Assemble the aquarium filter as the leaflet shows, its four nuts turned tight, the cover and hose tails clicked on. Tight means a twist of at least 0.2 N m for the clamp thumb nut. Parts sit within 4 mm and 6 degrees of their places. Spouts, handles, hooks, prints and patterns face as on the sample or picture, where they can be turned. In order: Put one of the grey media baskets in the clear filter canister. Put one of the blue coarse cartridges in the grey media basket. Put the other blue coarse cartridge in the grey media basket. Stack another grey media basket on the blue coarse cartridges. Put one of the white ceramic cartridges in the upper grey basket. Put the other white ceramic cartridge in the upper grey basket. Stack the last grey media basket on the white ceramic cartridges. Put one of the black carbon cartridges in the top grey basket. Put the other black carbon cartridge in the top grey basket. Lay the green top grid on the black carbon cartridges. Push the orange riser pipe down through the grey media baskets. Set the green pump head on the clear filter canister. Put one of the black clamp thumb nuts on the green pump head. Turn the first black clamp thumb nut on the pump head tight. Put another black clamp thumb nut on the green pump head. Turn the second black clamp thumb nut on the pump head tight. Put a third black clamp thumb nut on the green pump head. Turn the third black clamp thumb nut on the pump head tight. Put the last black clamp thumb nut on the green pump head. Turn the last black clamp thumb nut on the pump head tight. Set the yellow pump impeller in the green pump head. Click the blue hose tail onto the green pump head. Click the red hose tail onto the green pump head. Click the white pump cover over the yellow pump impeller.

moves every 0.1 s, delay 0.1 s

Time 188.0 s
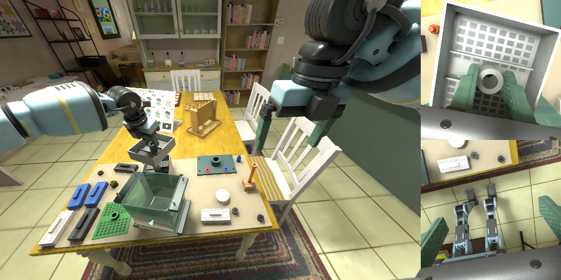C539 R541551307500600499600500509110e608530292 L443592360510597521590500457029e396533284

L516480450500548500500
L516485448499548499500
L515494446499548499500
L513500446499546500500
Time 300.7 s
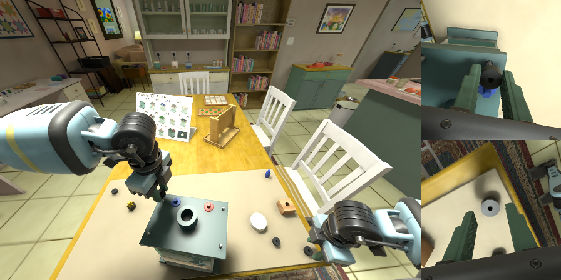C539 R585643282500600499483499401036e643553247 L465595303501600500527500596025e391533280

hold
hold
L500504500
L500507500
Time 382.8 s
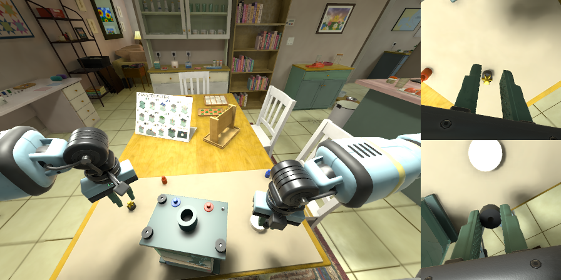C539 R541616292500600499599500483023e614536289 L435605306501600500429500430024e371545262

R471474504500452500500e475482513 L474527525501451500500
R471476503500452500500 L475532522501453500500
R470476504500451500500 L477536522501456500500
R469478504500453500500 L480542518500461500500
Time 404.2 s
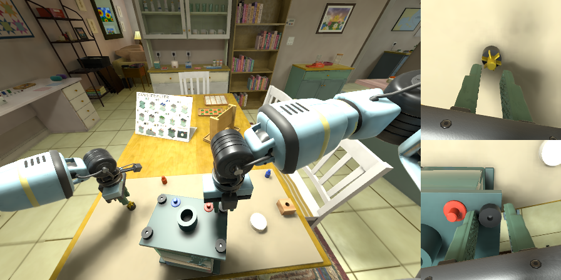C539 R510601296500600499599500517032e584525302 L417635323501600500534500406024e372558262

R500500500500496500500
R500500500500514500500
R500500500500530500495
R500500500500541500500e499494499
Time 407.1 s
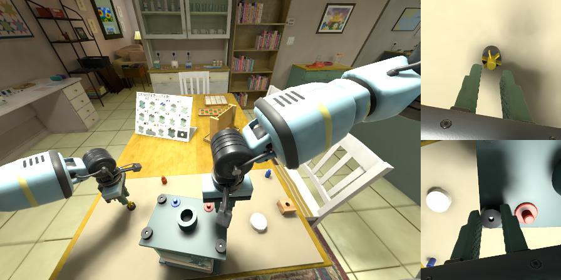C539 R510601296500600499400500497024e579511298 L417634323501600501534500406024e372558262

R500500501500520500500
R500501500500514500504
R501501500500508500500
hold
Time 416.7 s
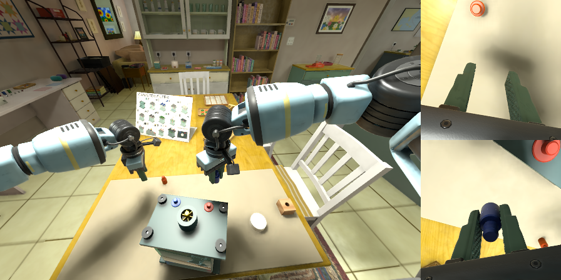C539 R502599319501600500422500437022e574521302 L433620341501600500534500406037e387552279

R449487469500488500500e454492497
R457493474500493500500e461497496
R470500482500497501500e472501497
R482507489
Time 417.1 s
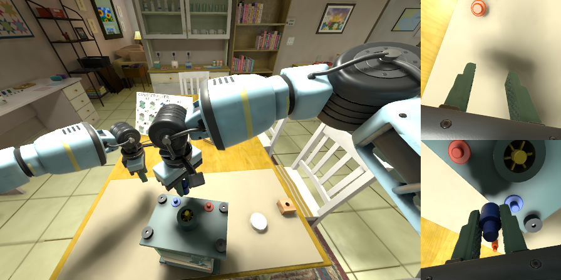C539 R480593305501600500435501424022e554517301 L433621341501600501534501406037e387553279

R491506495
hold
hold
hold
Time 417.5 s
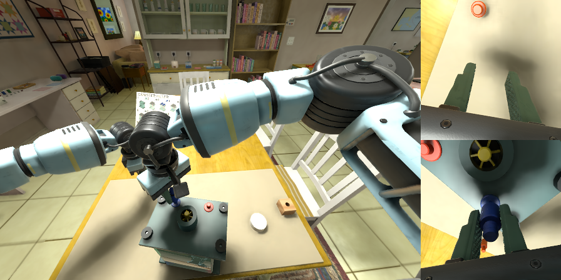C539 R474594302500600500435500424022e549518301 L433621341501600501534501406037e387553278

hold
R500504501
R500508502
R500509502
R500509501
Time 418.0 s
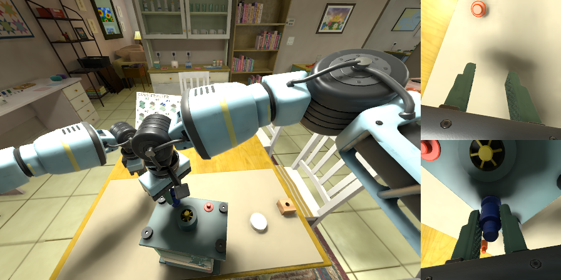C539 R474597302500600500435500424022e548519301 L433621341501600501534501406037e387553278

R500509500
R500509500
R500505500
hold
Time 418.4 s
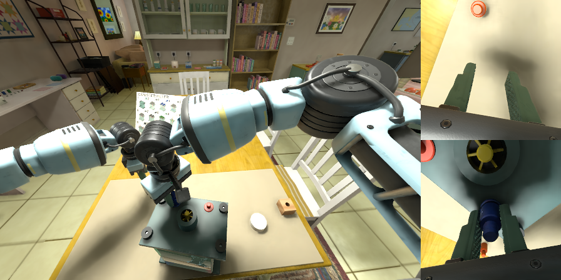C539 R474600302500600500435500424022e548521302 L433621341501600501534501406037e387553278

hold
R500504500
R500508500
R500512500
R500515500
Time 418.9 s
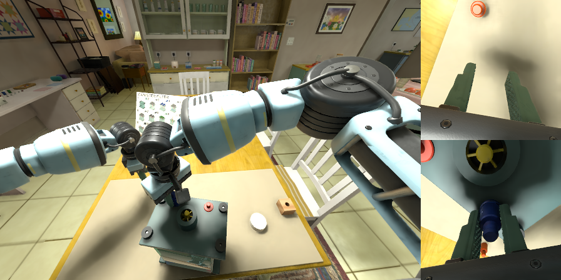C538 R474601303500600500435500424022e548522302 L433621341501600501534501406037e387553279

hold
hold
hold
hold
R501507500
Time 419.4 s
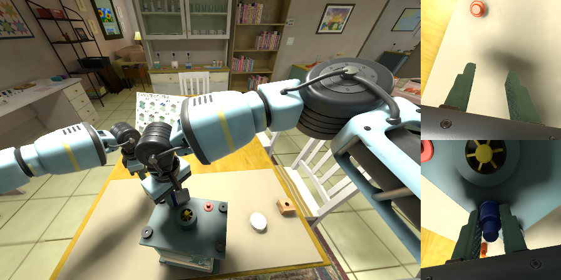C538 R474601303500600500435500424022e547522302 L433621341501600501534501406037e387553279

R501501500
R501499500
hold
hold
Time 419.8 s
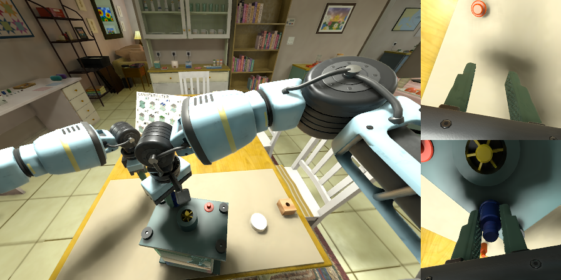C539 R474600302500600500435500424022e548522302 L433621341501600501534501406037e387553278

hold
R500499500499499500513
hold
hold
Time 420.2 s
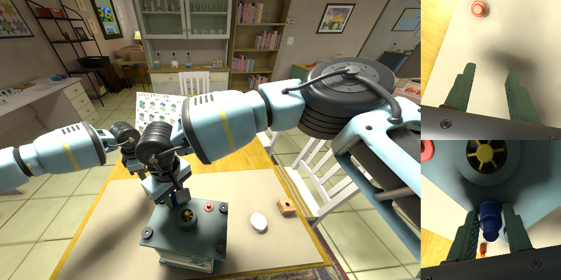C539 R474600302500600499436499423035e548522302 L433621341501600501534501406037e387553278

hold
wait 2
R500492500 L507498508
R501481500 L514498517
R503467500 L522511527
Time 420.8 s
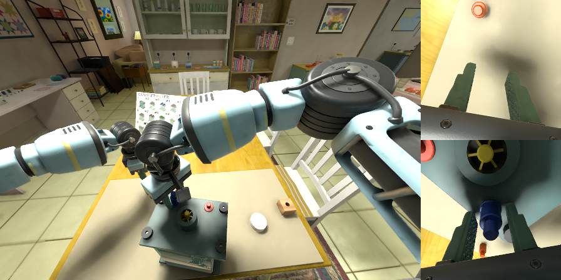C539 R474599302500600499436499423035e548521302 L434621342501600501534501406037e389553280

R509460500 L526527531
R530468501500498500500e531480496 L521533523
R552483503500495500500e551484497 L510529512500500500500
R563499503500492500500e560495498 L504517504
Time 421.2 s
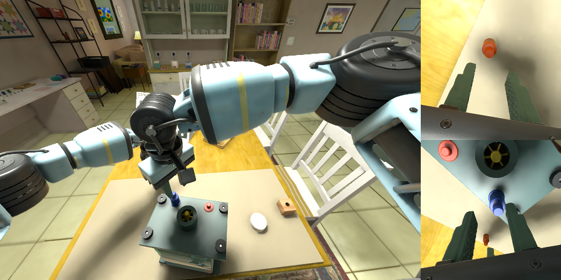C539 R480584303500600499437499422035e556514300 L444629353501600501534500406037e404558288

R563511502500490499540 L501506500
R562520503500489499500
R560526503500488500500
R556531503500488500500
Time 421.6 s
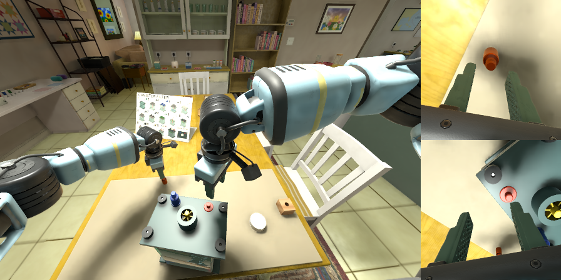C539 R504587304500600500447500415047e582516299 L445634355501600501534500406037e406561289

R554537503500489499500
R550542503500489499500e542524487
R545546502500489499500e536524487
R538551502500489500500e526528490
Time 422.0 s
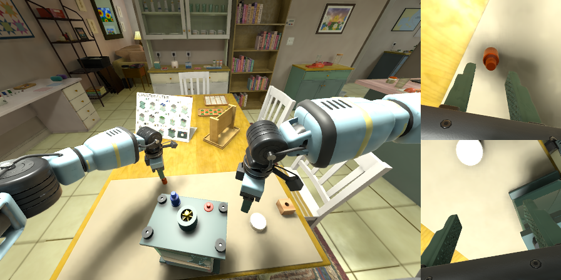C539 R531604305500600500464500407075e604526294 L445634355501600501534501406037e406561289

R532555502500489500500e519529493 L500499501
R524558502500491500500e510530498
R515555502500494500500e502528502
R508545501500496500500
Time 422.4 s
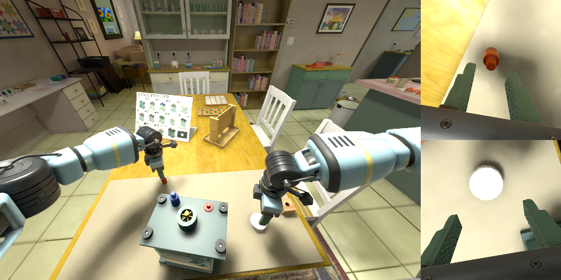C539 R545627305500600499479499402075e613538290 L445633354501600501534501406037e406561288

R503531501
R500516500
hold
R500500500
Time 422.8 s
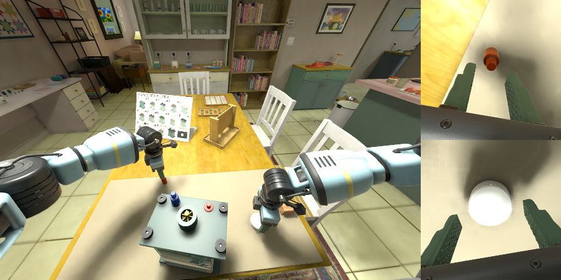C539 R547641305500600499483499401075e612546292 L445634355501600501534500406037e406561288

hold
L500502500
L500510500
L500518500
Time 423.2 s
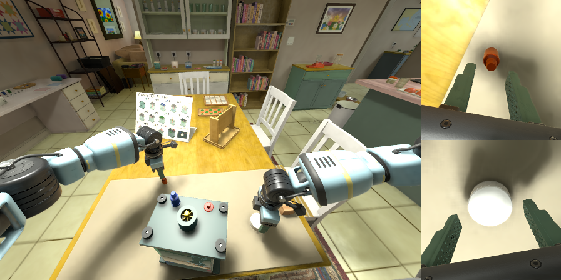C539 R547642305500600499483499401075e612546292 L445634355501600501534501406037e406561288

L500520499
L501517500
L500517500
L500517500
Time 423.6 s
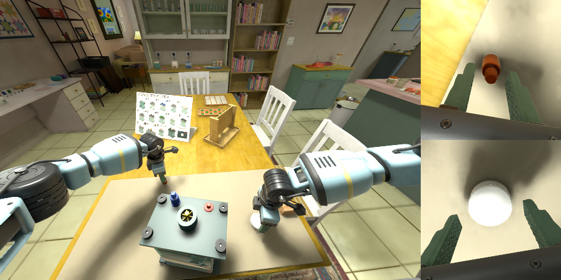C539 R547642305500600499483499401075e612546292 L445643355501600501534500406037e409565288

L500516500
L500515499
L500509500
hold
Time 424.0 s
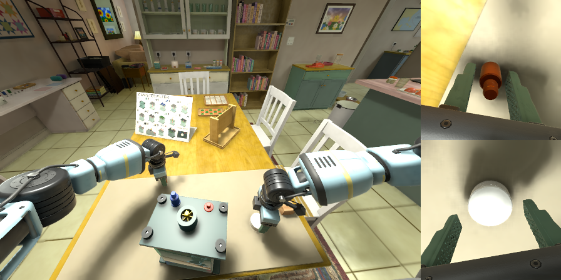C539 R547642305500600499483499401075e612546292 L445649354501600501534500406037e411569288

hold
L499500500500500500463
hold
hold
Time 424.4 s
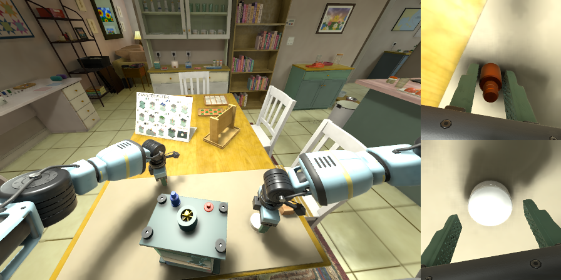C539 R547642305500600499483499401075e612546292 L445649355501600501534501406024e411569288

hold
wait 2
L500490500
L501479499500501500500
L506465495500503500500
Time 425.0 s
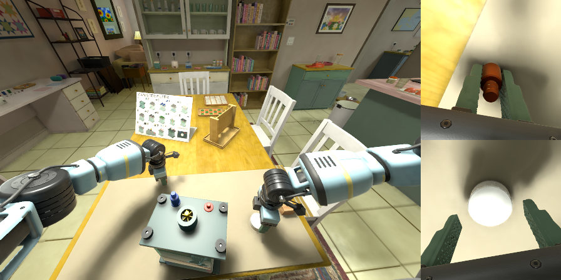C539 R547642305500600499483499401075e612546292 L445648354501600501534500406022e411569288

L513457489500506500500
L521451480500512500500
L529452471499519500500e487471499
L535454466499523500500
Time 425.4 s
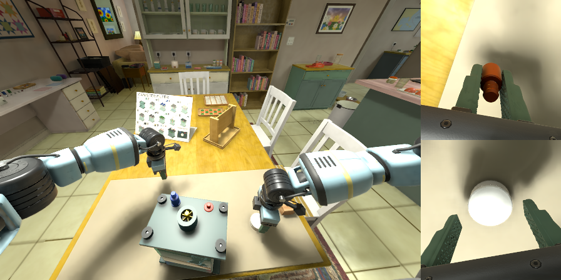C539 R547642305500600499483499401075e612546292 L450631349501600502524501403022e404559288

L538458463499524500500
L540461461499525500500
L541464459499526500500
L542467459499526500500
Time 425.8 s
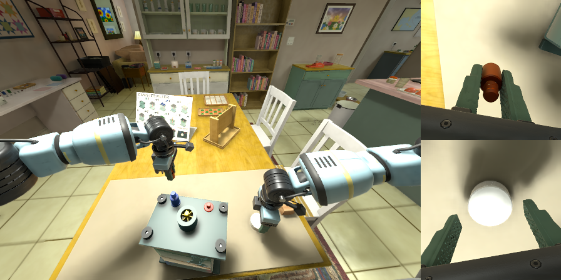C539 R547641305500600499483499401075e612546292 L466612333501600501489501401022e402548288

L543469458499526500500
L543471457499525500500
L544473456499523500500
L540479461500518500500e529485508
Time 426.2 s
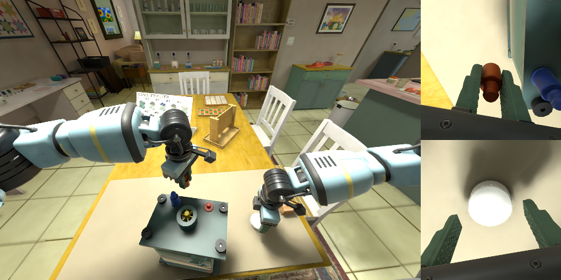C539 R547641305500600499483499401075e612546292 L483598314500600500452500412022e409541290

L534486466500512500500e527488506
L525496476e519495504
L515505486499502499500
L507507493
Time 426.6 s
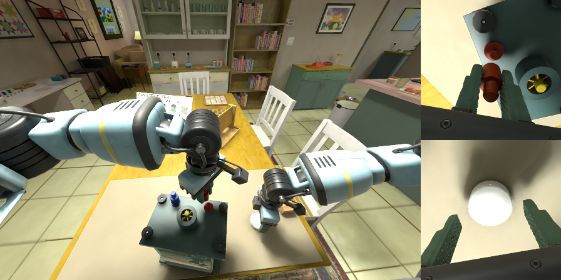C539 R547642306500600499483499401075e612546292 L498592300500600501436500423022e420537294

L502503498500500500500
hold
hold
L500505501
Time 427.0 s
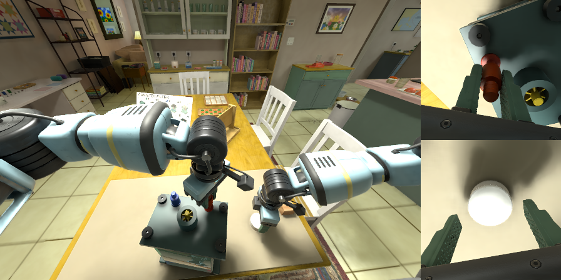C539 R547642305500600499483499401075e612546292 L500594298500600500435500424022e422538294

L500511501
L500513500
L500511500
L500507500
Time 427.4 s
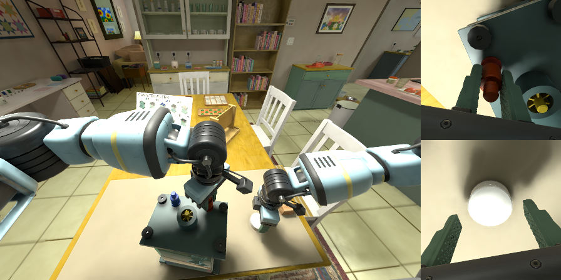C539 R547642305500600499483499401075e612546292 L500598298500600500435500424022e422540294

hold
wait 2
L500503500
L500507500
L500511500
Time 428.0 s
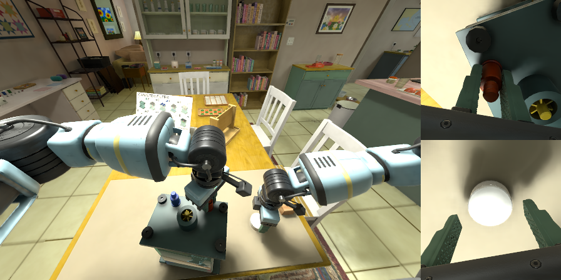C539 R547642306500600499483499401075e612546292 L500599298500600500435500424022e422541294

L500514500
L500514500
hold
hold
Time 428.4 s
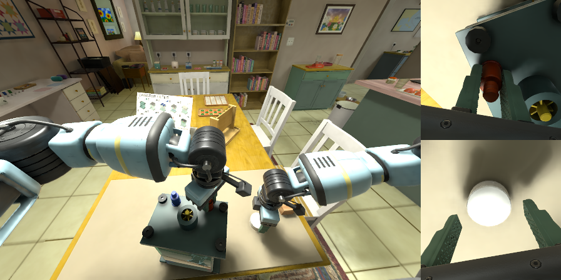C538 R547642306500600499483499401075e612546292 L500600299500600500435500424022e422541295

hold
L500506500
L500500500
L500498500
hold
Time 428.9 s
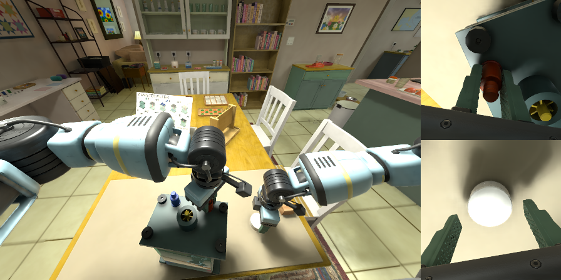C539 R547642305500600499483499401075e612546292 L500599298500600500435500424022e422541294

hold
hold
R499508500500500499500 L500498500500500500513
R499516501e496513503
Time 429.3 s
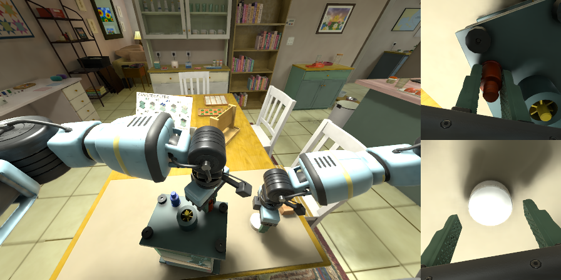C539 R547642306500600499483499401075e612546292 L500600298500600500435500424022e422541294

R500517501e499517501
R500515500e500516499
R500513500
R500512500
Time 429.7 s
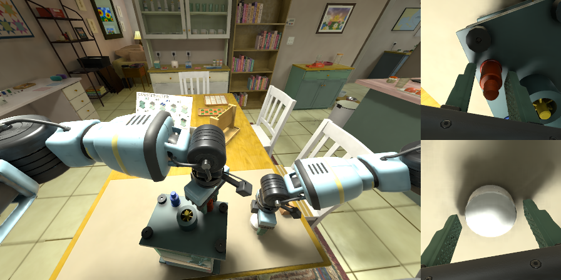C539 R547648305501600499483499401075e611552292 L500599298500600500435500424035e422541294

R500508500
hold
hold
R500501499500500500460
R500501500500500500460
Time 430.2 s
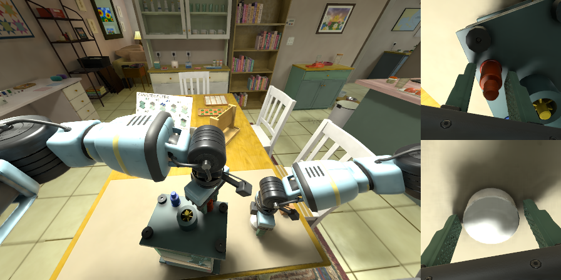C539 R547651306501600499483499401075e610554293 L500599298500600500435500424035e422541294

R500500500500500500460
R500500500500500500460
R500500500500500500490
R500500500500500500490
R500500500500500500490
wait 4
R499487499 L500491500
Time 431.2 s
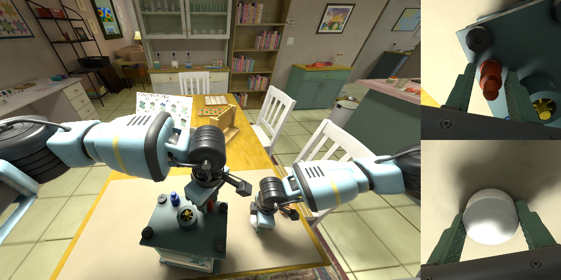C539 R547652306501600499483499401059e610554293 L500599298500600500435500424035e422541294

R499472499 L499479501
R497454499500498500500 L496463501
R493442497499495500500e506467496 L489453503
R486435496500492500500e499463499 L471455509
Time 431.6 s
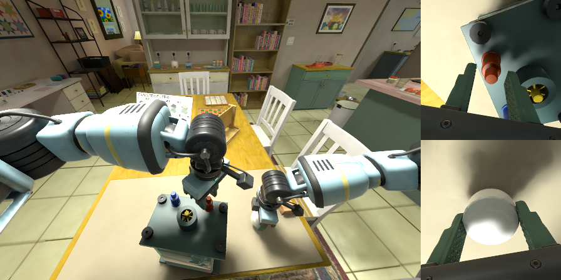C539 R546640305500600499484499401059e613548291 L499590298500600500435500424035e421536293

R480434494500489500500e493464501 L452462515
R473436492499488499500 L440470519
R467439491499488499500 L437476520e452494477
R460445489500488500500 L436482520e455497475
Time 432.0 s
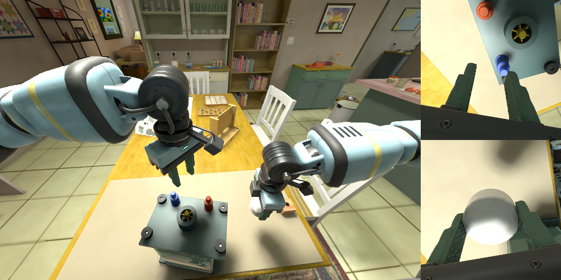C539 R538611303500600500499500400059e610532291 L481572304501600500435501424035e405529287

R454449487500488501500 L435485520e459499474
R449456486499488500500 L436491519
R445462485500488500500 L440496519500500501500
R440472483500489500500e441480511 L455505515
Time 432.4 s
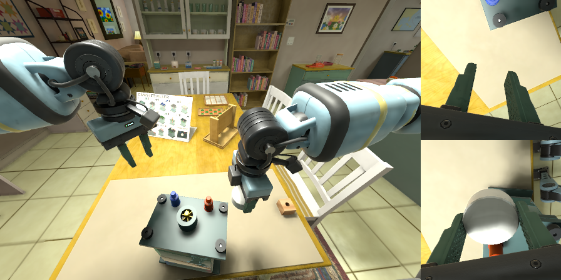C539 R519589298501600499517499401059e594519296 L453566313501600500435501424035e386529276

R438482483500489501500e439485508 L473511508
R443498485500492501500e441497507 L488509504
R454513488499495501500e452507506
R473521493e470509504
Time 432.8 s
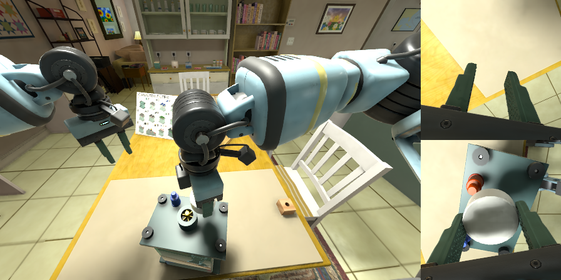C539 R493581291501600500532499405059e569514300 L440569318501600500435500424035e380533271

R489522498500499501500e486510504
R497514500
hold
hold
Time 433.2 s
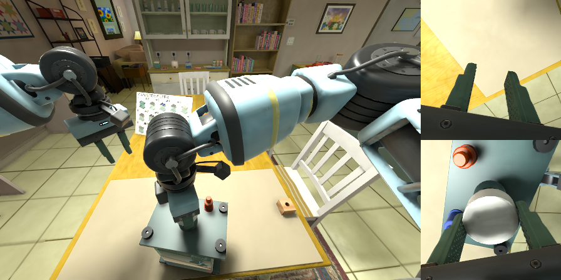C539 R485589289500600499534499406059e560518302 L440569318500600500435500424035e380533271

hold
R500505501501500499500
R500511502
R499513501
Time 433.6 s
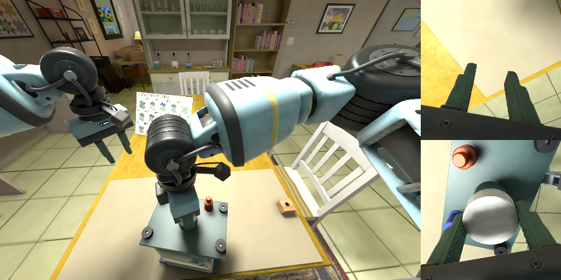C539 R485590289500600500534499406059e559518302 L440569318500600500435500424035e380533271

R500511500
R500506500
hold
R500500500
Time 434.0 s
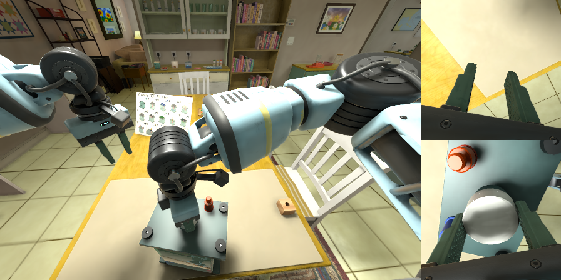C539 R485595289501600500534500406059e558520303 L440569318500600500435500424035e380533271

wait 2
R500504500
R500507500
R500511500
R500514500
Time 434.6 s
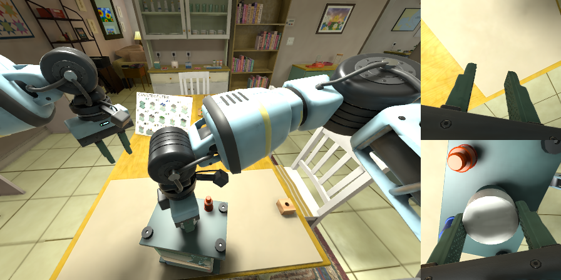C539 R485595290501600500534500406059e558520303 L440569318500600500435500424035e380533271

R500514501
hold
hold
hold
R500506500
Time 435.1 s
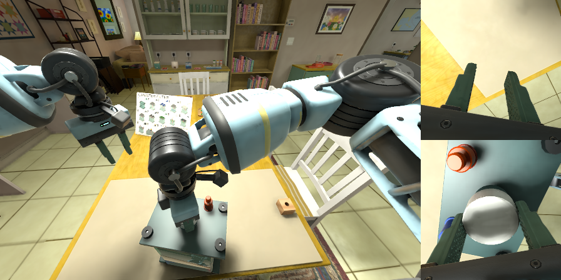C538 R485595290500600500534500406059e558521303 L440569318500600500435500424035e380533271

R500500500
R500498500
hold
hold
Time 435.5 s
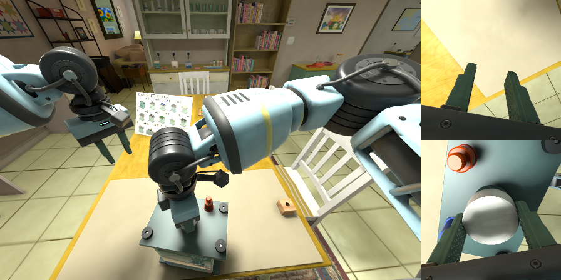C539 R485595289500600500534500406059e558521303 L440569318500600500435500424035e380533271

hold
R500498500500500500515
L500501500
hold
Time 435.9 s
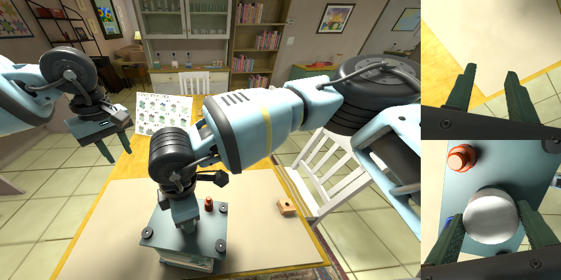C539 R485595289500600500534500406070e559521303 L440569318500600500435500424035e380532271

hold
hold
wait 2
R500490500
R503479500
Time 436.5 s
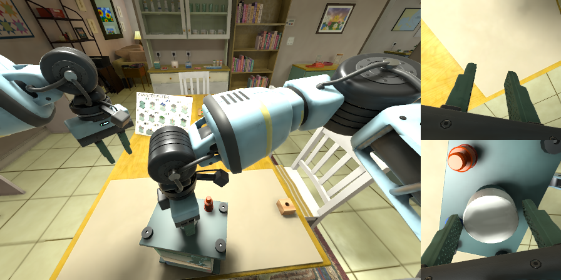C539 R485594289501600500534500406074e559520303 L440569318500600500435500424035e380533271

R517469502
R533465503
R551470504e555484489
R564480505e566491485
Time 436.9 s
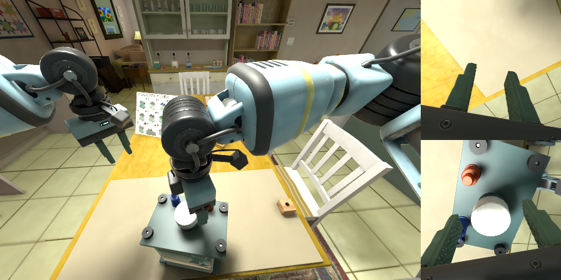C539 R495581290500600500534500406074e568515301 L440569318500600500435500424035e380533271

R568491506e570504483
R564500506e566512481
R548509505e548513484
R529515503e527510490
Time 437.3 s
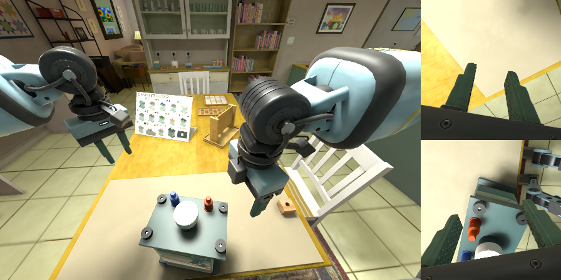C539 R522577293500600500534500406074e597515293 L440569318500600500435500424035e380533271

R512513501e511507497
hold
hold
hold
